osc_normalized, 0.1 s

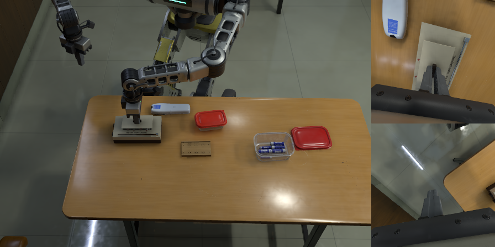R 379 -310 677, 0 0 -100, 11 99 0, 0. L 511 -10 592, 0 0 -100, 93 36 0, 7. Base. Camera 1350 530 1755, -59 -24 -77, -36 93 -1

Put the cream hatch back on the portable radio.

[0.000, 0.000, 0.000, 0.000, 0.000, 0.000, 0.99, 0.002, 0.001, -0.027, 0.000, 0.000, 0.000, 1.00, 0.000, 0.000, 0.000]
